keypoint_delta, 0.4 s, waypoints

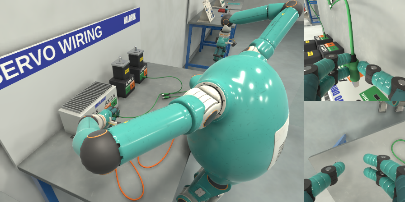R 427 503 1196, -1 100 0, -67 -1 -75, 27, tips 0 -22 145, 12 21 147, -12 21 147. L -177 593 733, 22 50 84, -26 86 -45, 8, tips 0 13 144, 12 -12 146, -12 -13 146. Base. Camera 699, 0 57 82, 100 0 0

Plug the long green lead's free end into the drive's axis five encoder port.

R500500500497499497503500503t500500500i500500500m500500500 L447552507529469512525481499t500481491i500515494m500517493 B500500500
